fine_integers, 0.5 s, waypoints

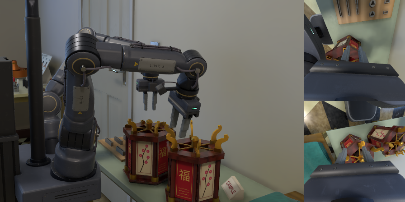R 321 -408 292, 0 29 -96, 1 96 29, 48. L 442 3 258, 0 0 -100, 98 -22 0, 26. Base. Camera -312 -1381 642, 47 85 -22, 88 -48 2
32079,-40849,29237,156,31050,4668,4796,44235,321,25783,-24457,-19641,-4,2551,0,0,0

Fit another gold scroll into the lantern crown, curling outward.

32084,-40826,29238,157,31054,4665,4796,51067,6748,22785,-13987,-28132,-19,2551,-5,-9,-3
